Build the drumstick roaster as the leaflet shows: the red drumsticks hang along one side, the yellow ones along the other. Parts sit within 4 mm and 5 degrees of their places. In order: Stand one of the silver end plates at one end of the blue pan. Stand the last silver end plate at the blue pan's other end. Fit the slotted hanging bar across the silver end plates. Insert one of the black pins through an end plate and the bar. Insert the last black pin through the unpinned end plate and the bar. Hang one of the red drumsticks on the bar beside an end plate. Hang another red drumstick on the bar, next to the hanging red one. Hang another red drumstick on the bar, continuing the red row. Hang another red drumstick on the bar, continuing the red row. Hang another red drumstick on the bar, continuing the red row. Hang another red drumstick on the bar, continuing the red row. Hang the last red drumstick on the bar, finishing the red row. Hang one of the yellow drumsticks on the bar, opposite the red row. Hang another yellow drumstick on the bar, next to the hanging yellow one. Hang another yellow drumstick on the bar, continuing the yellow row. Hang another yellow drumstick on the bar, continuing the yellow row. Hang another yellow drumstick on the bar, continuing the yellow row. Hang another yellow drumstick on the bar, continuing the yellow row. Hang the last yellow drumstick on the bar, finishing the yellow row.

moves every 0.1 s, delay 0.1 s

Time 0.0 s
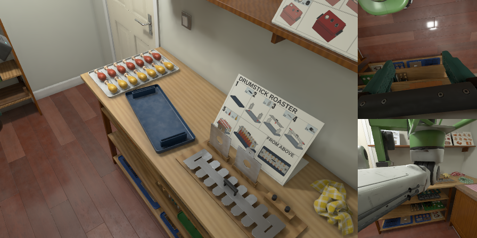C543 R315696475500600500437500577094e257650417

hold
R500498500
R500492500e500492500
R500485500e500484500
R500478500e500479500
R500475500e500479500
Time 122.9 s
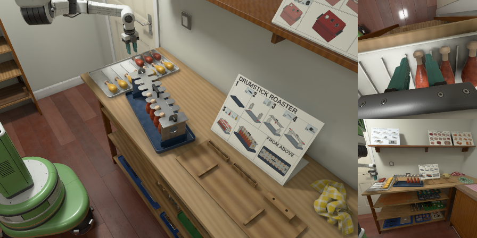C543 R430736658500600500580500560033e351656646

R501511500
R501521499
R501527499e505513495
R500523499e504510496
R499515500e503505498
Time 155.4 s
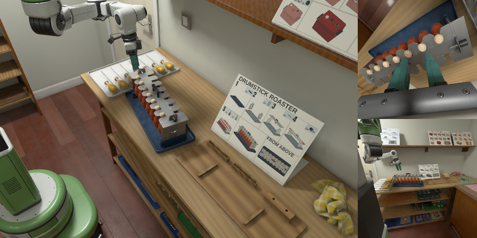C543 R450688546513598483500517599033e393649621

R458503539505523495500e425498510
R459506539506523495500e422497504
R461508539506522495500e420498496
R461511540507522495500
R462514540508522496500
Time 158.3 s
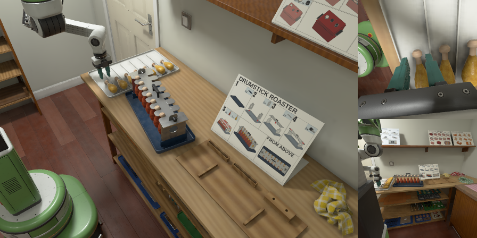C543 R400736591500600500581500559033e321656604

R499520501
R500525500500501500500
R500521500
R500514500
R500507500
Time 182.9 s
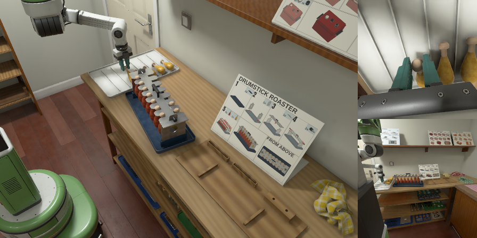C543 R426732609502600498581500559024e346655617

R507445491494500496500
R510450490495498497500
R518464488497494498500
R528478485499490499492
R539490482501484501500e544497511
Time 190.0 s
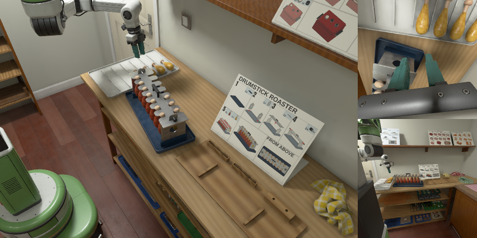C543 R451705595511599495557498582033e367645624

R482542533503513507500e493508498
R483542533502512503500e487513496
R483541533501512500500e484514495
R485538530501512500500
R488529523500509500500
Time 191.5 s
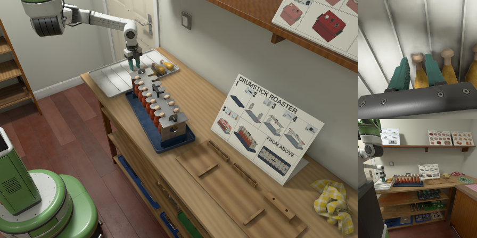C543 R438744620500600500581500559033e360658620

R500514499
R500507500
R500503500
R500501500
hold
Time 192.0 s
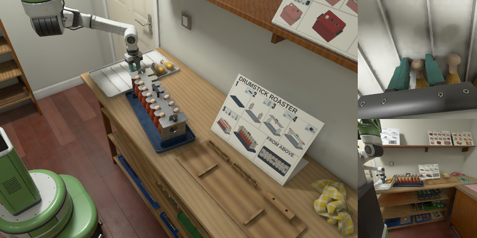C543 R438749620500600500581500559033e361661619

R500500500500500500490
hold
hold
hold
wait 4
R500491499
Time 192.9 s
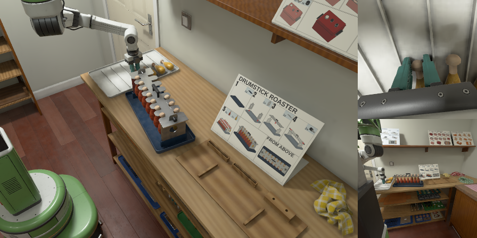C543 R438749620500600500581500559024e361661619

R500480499e498486505
R501464499
R502452498
R502445497
R501444497e496468507
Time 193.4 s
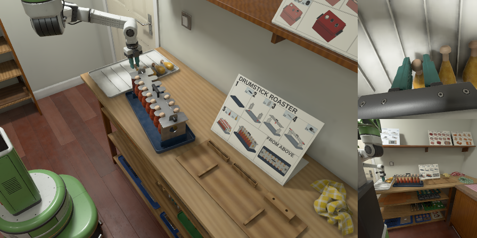C543 R439732619500600500581500559024e359650622

R502446497e498469506
R504450495500498500500e501473505
R512463489500494500500e511483504
R520477482500490500492e520497503
R531490473500484500500
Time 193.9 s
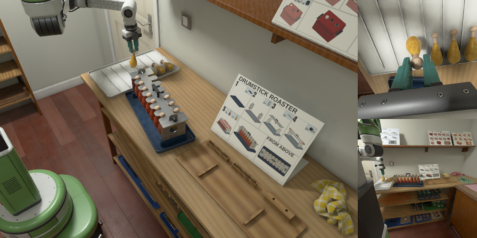C543 R443708616500600500577500563024e362639624

R538497467500479500500
R542498464500477500500
R543499463500476500500
R543499462500476500504e552505493
R543499462500476499500e551503490
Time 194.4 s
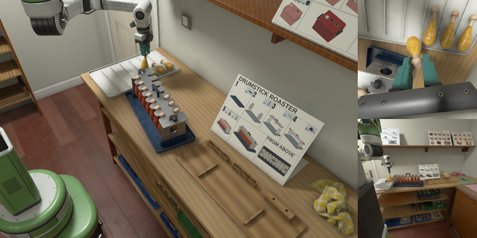C543 R463706598500600500547500588023e388644623

R541499461500476499500e549504487
R538500458500477500500e548506484
R532501453500478500500e545506482
R527501450500478499500e542506480
R524502449500479499500e539507478
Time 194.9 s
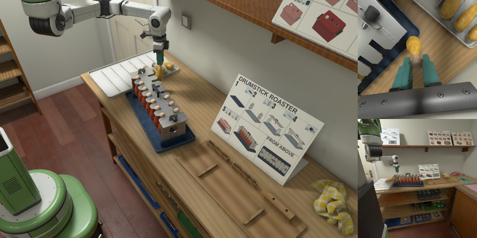C543 R483706575500600500506500600023e413646614

R523502448499480500500e539508475
R523502447499480500500e540505472
R522502448500479500500
R521503450500481500500
R519504453500483499500
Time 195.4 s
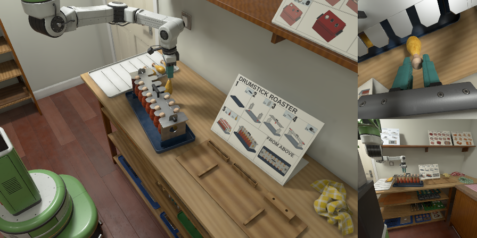C543 R495708547500600500469500595023e434650598

R513506464500489499500
R505506477500495500500
R501504490
hold
hold
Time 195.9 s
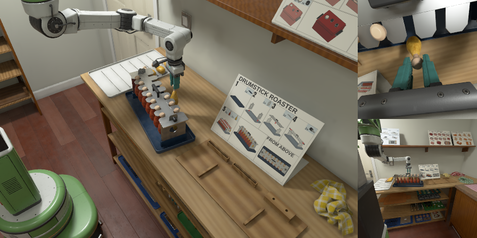C543 R500710534500600500456500590023e440652591

R500499500
R499499499
R494499497
R487499494502500501500e500497501
R480500491503500501500e501497500
R477499488504500502500e501498500
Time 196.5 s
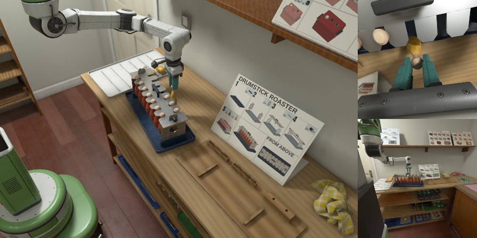C543 R496710532499600502456498590023e440651591

R476499489503500502500e501500499
R478500490503500502500
R484502494
R491504496502500501510
R496503498
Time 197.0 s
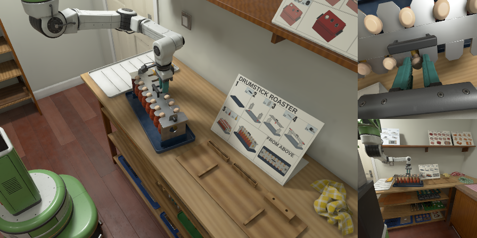C543 R486711527497600507456492590023e440652591

hold
hold
hold
hold
hold
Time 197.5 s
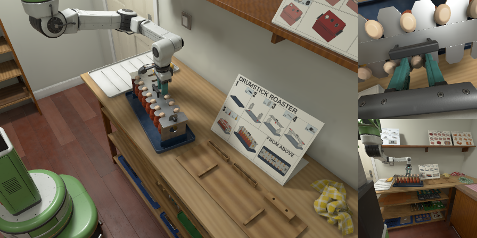C543 R485712527497600508456491590033e441652590

hold
R500492500498500499500
R500484500496501497500
R499478505494503495500
R497477512492506493500
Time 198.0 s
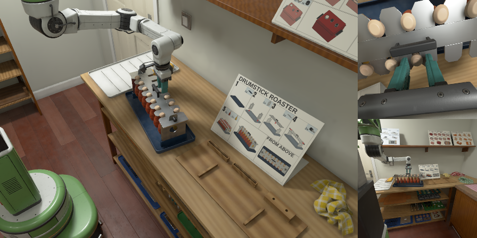C543 R485709527498600505457495590033e439652592

R492483527494510494500e470495530
R487492539498515496500e465493532
R485498547501518497500e460494532
R484500550501520498500e456494531
R483500552502520498500
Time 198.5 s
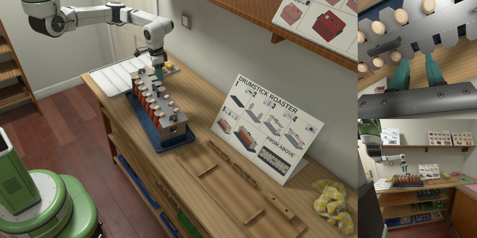C543 R480702545508600497481504598033e418648610

R483500552502520498500
R483499552503520498500
R483499552503520498500e454490519
R483500552503520498500
R483501552503520498500
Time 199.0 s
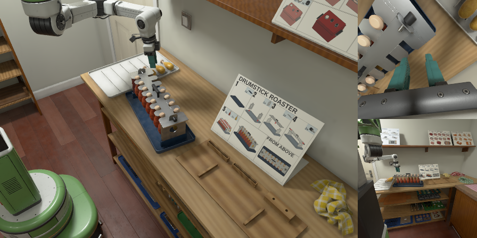C543 R471702573511599498518500598033e394645621

R483503551503520499500
R483508551504519501500e466493506
R483518547503518505500
R483527543503517508500
R485534539502516508500
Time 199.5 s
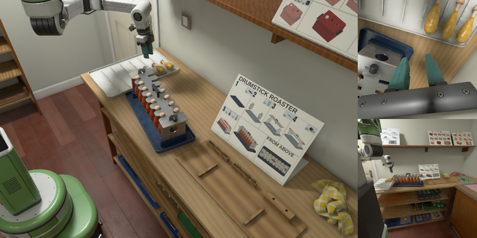C543 R462707599507600499550497586033e378644624

R486536538502515506500
R487537537501514503500
R487536537500514501500e490511498
R487535537500514500500
R489533534500513500500
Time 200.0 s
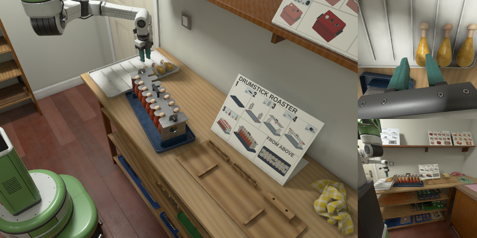C543 R455727620500600500572500570033e374650623

R492525525500510500500
R494515516501507499500
R497507507
hold
hold
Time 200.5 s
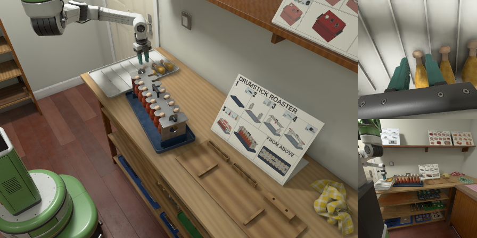C543 R451737629500600500581500559033e372654622

hold
R500505500
R500512500
R500520500
R500525500
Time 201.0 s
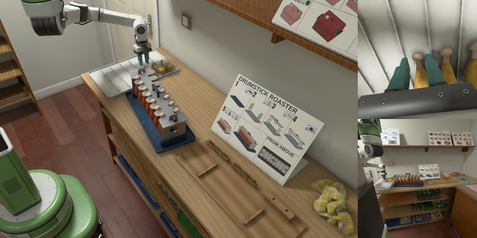C543 R451741629500600500581500559033e373657621

R500522500e506509497
R500515500
R499507500500501500500
R500503499
R500501500500500500500
